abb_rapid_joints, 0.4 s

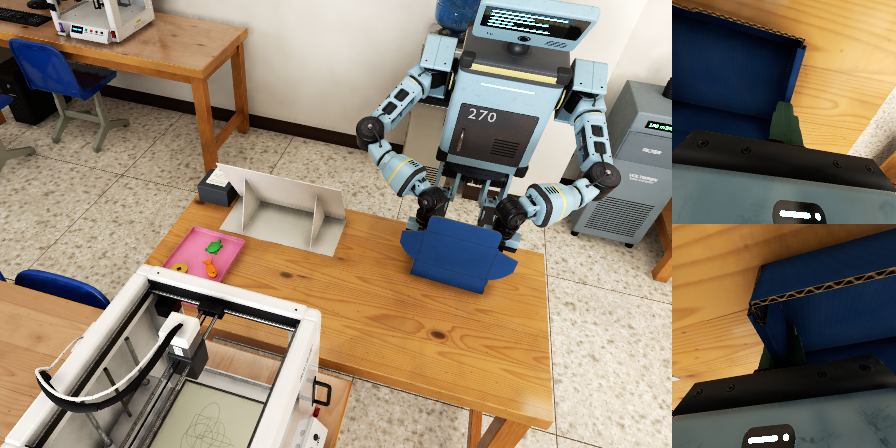R joints 68 33 -90 92 48 -69 70, 481 -162 25, 29 -2 -96, 4 100 0, 9. L joints 77 17 -85 75 71 -83 56, 492 71 90, 0 -1 -100, 5 100 -1, 0. Torso joints 516. Base. Camera 1653 -192 1219, -71 -16 -69, -27 96 6
T_ROB_R: MoveAbsJ [68.2,33.0,-89.8,92.3,47.6,-69.4,70.1], vmax, fine, tool0;
T_ROB_R: g_MoveTo 9.2;
T_ROB_L: MoveAbsJ [76.7,16.7,-85.4,75.2,71.4,-82.7,56.2], vmax, fine, tool0;
T_ROB_L: g_MoveTo 0.0;
Set_torso [516.1];
Set_base [0.0,0.0,0.0];

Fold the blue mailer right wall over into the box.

T_ROB_R: MoveAbsJ [67.6,33.8,-90.4,94.4,42.4,-69.4,73.4], vmax, fine, tool0;
T_ROB_R: g_MoveTo 8.7;
T_ROB_L: MoveAbsJ [76.2,16.5,-85.9,74.5,70.8,-82.1,56.0], vmax, fine, tool0;
T_ROB_L: g_MoveTo 0.1;
